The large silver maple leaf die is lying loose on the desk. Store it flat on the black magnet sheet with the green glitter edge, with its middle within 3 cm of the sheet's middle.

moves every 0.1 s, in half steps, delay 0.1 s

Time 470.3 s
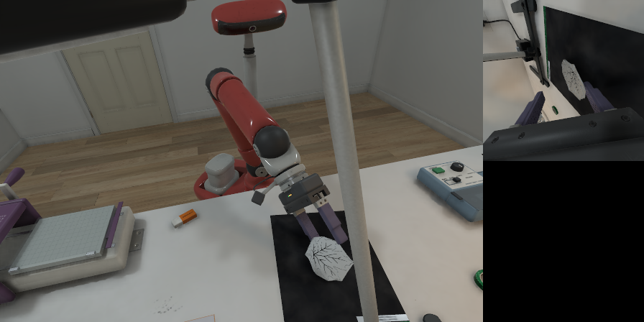C536 R533609321541560431469580551076e477565442

R491498516
R487498525
R484498528
R481492533
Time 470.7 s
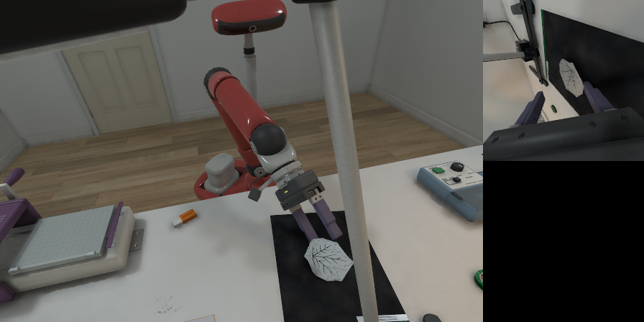C536 R532609324541560431469580551076e476566445

R480482537500500500528
R477462538
R477442538500500500528
R480432535
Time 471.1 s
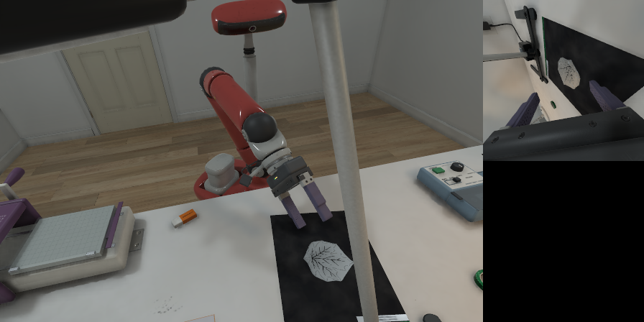C536 R527603332541559431469580551104e471567452

R484432528
R489444519
R494458513
R497476507
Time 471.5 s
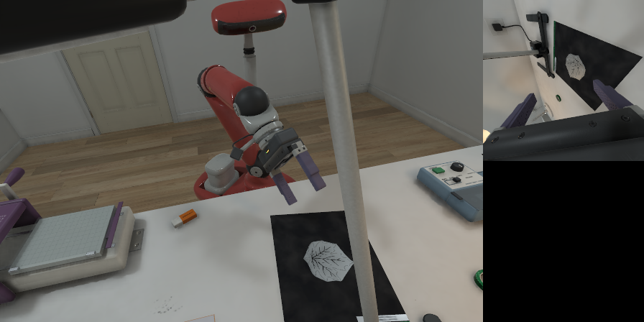C536 R524590338541560431469580551110e468568458

hold
hold
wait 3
R503502499
hold
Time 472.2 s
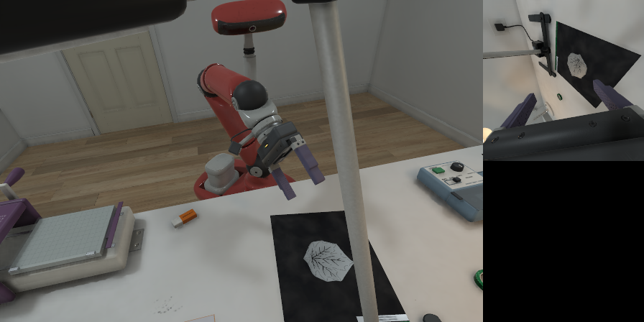C536 R523588338541560431469580551110e468568458

hold
hold
hold
hold
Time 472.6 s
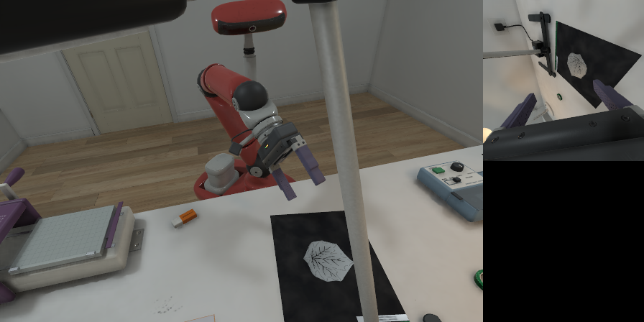C536 R524589338541560431469580551110e468568458

hold
hold
hold
hold
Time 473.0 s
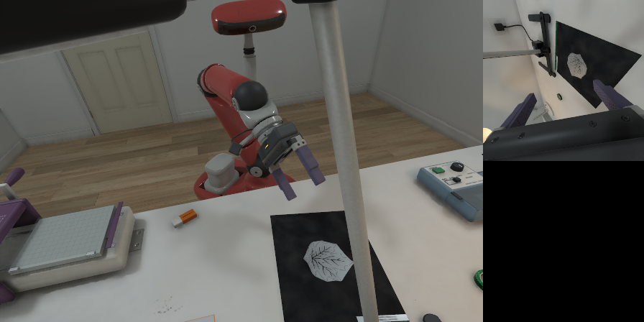C536 R524589338541560431469580551110e468568458

done
